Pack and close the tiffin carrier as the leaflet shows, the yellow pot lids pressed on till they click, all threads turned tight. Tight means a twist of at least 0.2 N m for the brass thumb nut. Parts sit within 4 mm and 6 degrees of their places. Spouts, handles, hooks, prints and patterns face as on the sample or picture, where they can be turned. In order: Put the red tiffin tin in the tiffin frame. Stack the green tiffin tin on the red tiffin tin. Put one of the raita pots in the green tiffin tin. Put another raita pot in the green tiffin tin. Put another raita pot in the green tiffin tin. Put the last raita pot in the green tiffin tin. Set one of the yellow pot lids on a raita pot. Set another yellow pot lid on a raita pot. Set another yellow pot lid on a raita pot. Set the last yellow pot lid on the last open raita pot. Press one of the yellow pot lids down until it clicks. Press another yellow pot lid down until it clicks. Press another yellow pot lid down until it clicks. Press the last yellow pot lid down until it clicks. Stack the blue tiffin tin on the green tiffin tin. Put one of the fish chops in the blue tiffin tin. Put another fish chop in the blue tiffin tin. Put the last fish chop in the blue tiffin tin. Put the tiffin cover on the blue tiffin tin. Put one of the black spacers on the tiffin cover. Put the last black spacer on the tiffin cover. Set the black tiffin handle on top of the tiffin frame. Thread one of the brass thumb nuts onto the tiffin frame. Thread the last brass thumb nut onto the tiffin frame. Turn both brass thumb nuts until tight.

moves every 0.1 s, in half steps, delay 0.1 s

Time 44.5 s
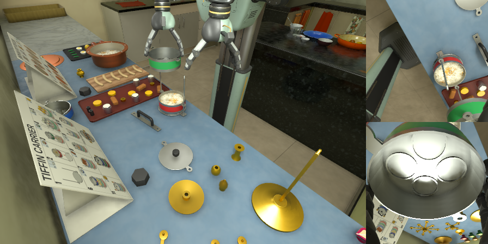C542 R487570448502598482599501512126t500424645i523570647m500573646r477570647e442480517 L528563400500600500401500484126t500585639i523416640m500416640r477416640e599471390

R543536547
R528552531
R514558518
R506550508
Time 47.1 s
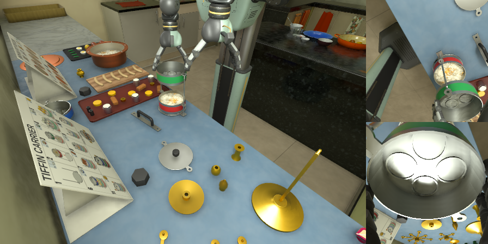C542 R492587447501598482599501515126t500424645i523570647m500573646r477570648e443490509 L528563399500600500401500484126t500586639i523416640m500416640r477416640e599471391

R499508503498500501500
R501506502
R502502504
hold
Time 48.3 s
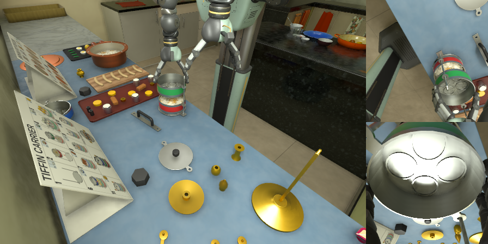C542 R492604447501598482599502515126t500424645i523570647m500573646r477570648e442501505 L528563400500600500401500484126t500586639i523416640m500416640r477416640e599471391

R500536504
R502522504
R500514504
R499506503
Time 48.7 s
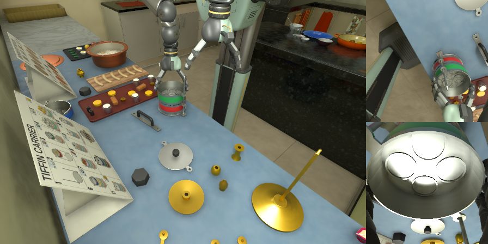C542 R492613447501598482599502515126t500423644i523569647m500572646r477570648e442508504 L528563400500600500401500484126t500586639i523416640m500416640r477416640e599471391

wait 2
Rt500507503i500497501m500495502r500498501
Rt500501500i500501500m500500501r500501500
Rt500499500m500501500
Rt500499499i500501500
Rt500499499m500500501r500501500
Rt500499499i500501500m500501500
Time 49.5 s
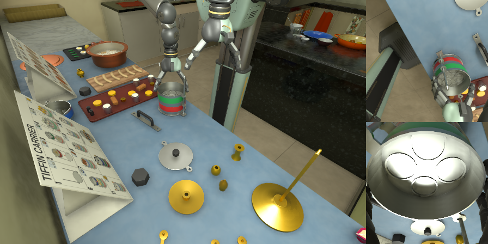C542 R492614447501598481599502515126t500421643i523571647m500575646r477571647e442508504 L528563400500600500401500484126t500586639i523416640m500416640r477416640e599471391

Rt500495497i500505498m500505498r500505498
Rt500492495i500510495m500508495r500509495
Ri500511494m500509495r500511494
Rt500496497i500509495m500506496
Rt500499499r500505497
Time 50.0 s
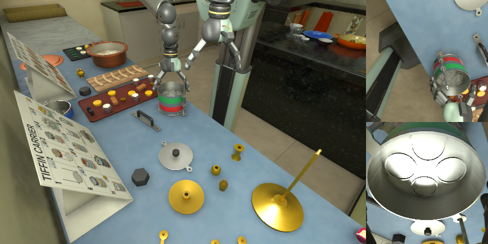C542 R492614447501598481599502515126t500416640i523579644m500581643r477579644e442508504 L528563400500600500401500484126t500585639i523416640m500416640r477416640e599471391

hold
hold
hold
R501494502
R501486502
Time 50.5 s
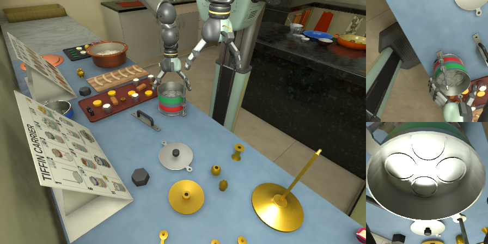C542 R492614447501598482599502515126t500414639i523583641m500584641r477583641e442508504 L528563400500600500401500484126t500585639i523416640m500416640r477416640e599471391

R499470503
R499454503
R502450504
R502456504e501468506
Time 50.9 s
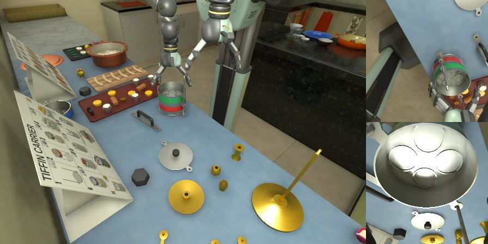C542 R492607447501598481599502515126t500414639i523584641m500584641r477584641e442505505 L528563400500600500401500484126t500585639i523416640m500416640r477416640e599471391

R499476503
R499500503
R499512503
hold
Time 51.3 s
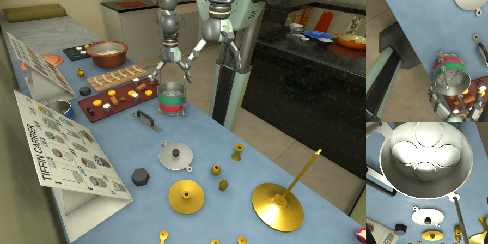C542 R492604447501598481599502515126t500414639i523584641m500584641r477584641e442501505 L528563400500600500401500484126t500585639i523416640m500416640r477416640e599471391

hold
R502498504
hold
hold
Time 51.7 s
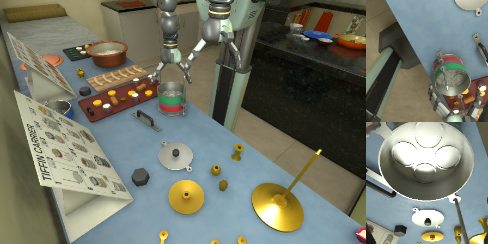C542 R492604447501598482599502515126t500414639i523584641m500584641r477584641e442501505 L528563400500600500401500484126t500586639i523416640m500416640r477416640e599471391

hold
Rt500501501i500503498m500498501r500503498
Rt500505503i500507496m500495503r500510495
Rt500508505i500514492m500492505r500511494
Rt500509505i500516490m500491505r500513492
hold
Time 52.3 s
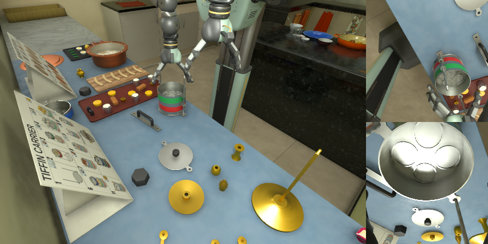C542 R492604447501598481599502515126t500419641i523593636m500579644r477593636e442501505 L528563400500600500401500484126t500586639i523416640m500416640r477416640e599471391

Rt500504503i500507495r500506495
Rr500505496
hold
R499496503t500504501m500497501r500503498
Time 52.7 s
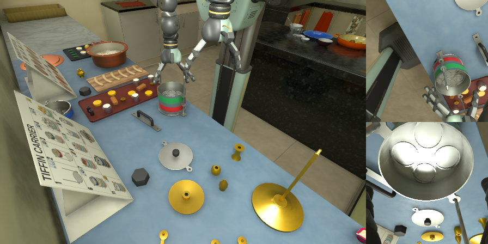C542 R492604447501598481599502515126t500423644i523603629m500574646r477601630e442501505 L528563400500600500401500484126t500586639i523416640m500416640r477416640e599471391

R499486503t500507500m500494500
R497470506500502500500t500509500m500491500
R486450512504506498500t500510500m500489500
R470432520508508498500t500510500m500489500
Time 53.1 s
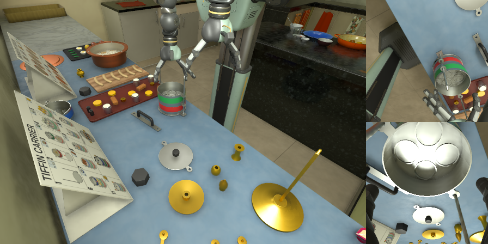C542 R491600447501598482599502514118t500431645i523603629m500567647r477603629e442499506 L528563400500600500401500484126t500586639i523416640m500416640r477416640e599471391

R455430535510510497500t500509500m500489500
R442438549512514496500t500507500m500489500e477458567
R435452562513516495500t500506499m500489500e478466570
R434466571513516495500t500506499m500488500
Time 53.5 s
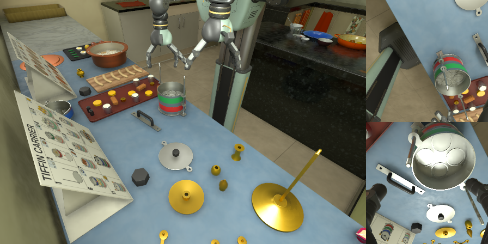C542 R480586456502599489600498505095t500440646i523603629m500554647r477603629e438490517 L528563400500600500401500484126t500585639i523416640m500416640r477416640e599471391

R438480579514516497500t500507499m500488500
R444492582514516497500t500508500m500488500e484494568
R451506587514516497500t500509500m500489500e492482566
R456516591515516499500t500509500m500495500e493490560
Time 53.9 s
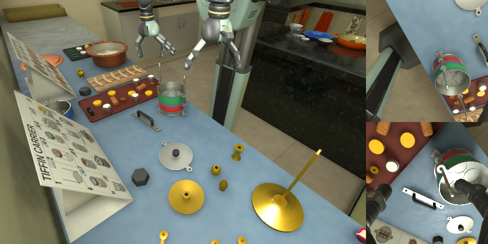C542 R465583475505600500599495491072t500449645i523603629m500538647r477603629e433486538 L527563400500600500401500484126t500585639i523416640m500416640r477416640e599471390

R464526589515516499500t500509500m500496500e491510555
R472538587515516499500t500509500e489522547
R480550586515514499500t500509500m500498500
R484558581515514499500t500505500
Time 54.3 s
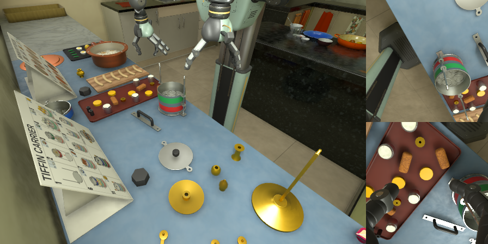C542 R459590492507599509598495480061t500457645i523603629m500535647r477603629e432488548 L527563400500600500401500484126t500585639i523416640m500416640r477416640e599471391

R491570573516516500500i500499501m500493499r500499501
R497578563514516501500i500499500m500499500r500499500
R500582547513514502500t500504500i500499500r500499500
R503582535512512501500t500505499i500499500m500497499r500499500
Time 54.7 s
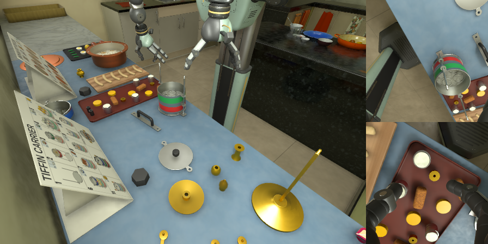C542 R457606507509598519595498468054t500460645i523601630m500532646r477602630e429498553 L527563400500600500401500484126t500586639i523416640m500416640r477416640e599471390

R503572523507508501500t500509499i500497503m500489498r500497502
R502558512503504501500t500502500i500501500m500502500r500501500
R503540505501502502500r500502499
R502522504i500502498r500502499
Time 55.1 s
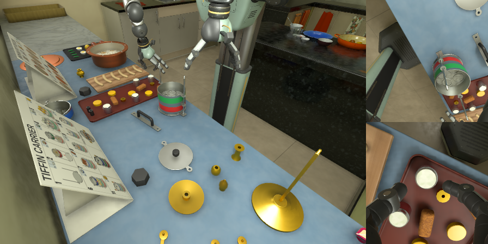C542 R457621511510597524593500463045t500466645i523601630m500528646r477601630e428508549 L527563400500600500401500484126t500585639i523416640m500416640r477416640e599471391

R503508501500500500500
R503502501m500501500
hold
Ri500503498
hold
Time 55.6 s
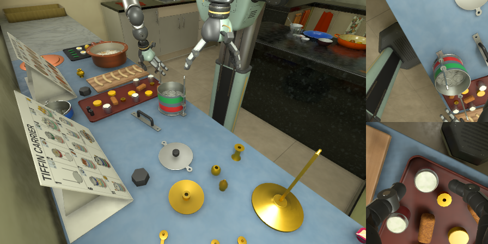C542 R458623511509597524593500463051t500465645i523599632m500534647r477602629e428510548 L527563400500600500401500484126t500586639i523416640m500416640r477416640e599471391

Ri500504496
Ri500502498
R503498501
hold
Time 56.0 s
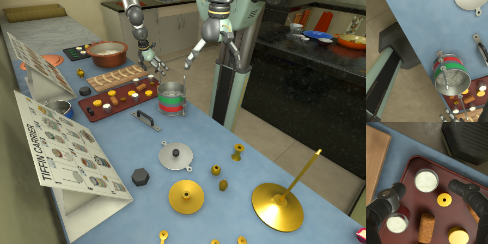C542 R458623511509597524593500463051t500465645i523603629m500534647r477602629e428510548 L527563400500600500401500484126t500586639i523416640m500416640r477416640e599471390

hold
hold
R500512500
R497526499
R498538501e498534492
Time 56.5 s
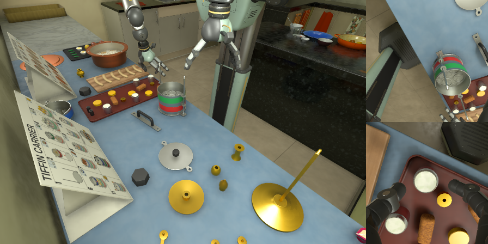C542 R457625511509597524593500463051t500465645i523603629m500534647r477602629e428510548 L527563400500600500401500484126t500585639i523416640m500416640r477416640e599471391

R499544503e500546496
R499538503e501534497
R499524503e502522495
hold
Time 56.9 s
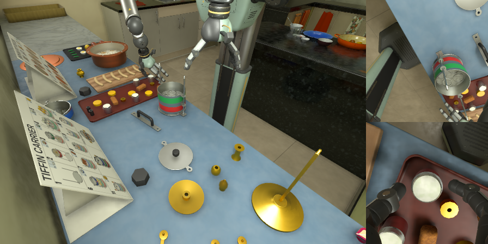C542 R457633511510597524593500463051t500465645i523603629m500534647r477602629e428518547 L527563400500600500401500484126t500586639i523416640m500416640r477416640e599471391

R503502501
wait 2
Rt500502500m500498500
Rt500505500m500495500
Rt500509500m500492500
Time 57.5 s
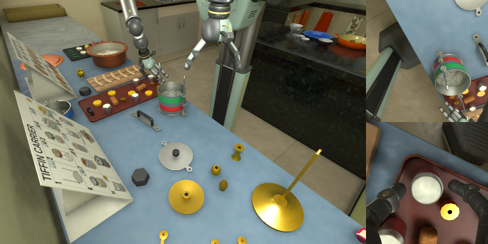C542 R457634511510597524593500463050t500465645i523603629m500533647r477602629e428519547 L527563400500600500401500484126t500586639i523416640m500416640r477416640e599471390

Rt500511500m500489500
Rt500502500m500497500
Rt500503499i500496504m500495499r500498502
R503498501i500494505r500496503
